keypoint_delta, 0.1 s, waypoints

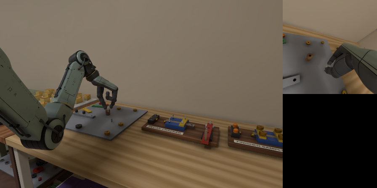R -168 269 823, -1 100 0, 93 1 38, 2, tips 20 42 148, 21 71 150, 9 54 76, -14 51 67. Base. Camera 362, 0 24 97, 100 0 0

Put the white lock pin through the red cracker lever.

R594500460507500504500500495t502511497i502488496m500499501r500499501 B500500500
